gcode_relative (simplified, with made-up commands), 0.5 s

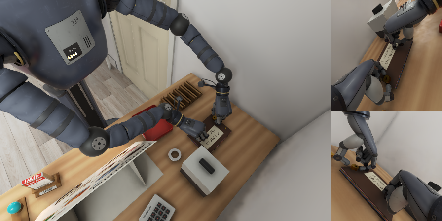R 573 124 22, 52 5 -85, 85 6 52, 0, tips 21 44 80, 17 46 124, 6 44 75, -10 40 66, -22 39 60. L 587 252 15, 0 1 -100, -56 83 1, 17, tips 17 -25 107, 17 -70 108, 7 -43 69, -10 -41 60, -22 -40 55. Base. Camera 575 -278 743, -25 51 -82, 87 49 3

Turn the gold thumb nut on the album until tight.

T2 G91 G1 X-2.1 Y-0.6 Z0.1 A-0.3 B0.1 C31.4 S16.5
T2 M100 (index) 0.0 1.0 0.4
T2 M100 (middle) 0.0 0.3 2.6
T2 M100 (ring) 0.1 -0.7 5.7
T2 M100 (little) 0.6 -0.1 2.5
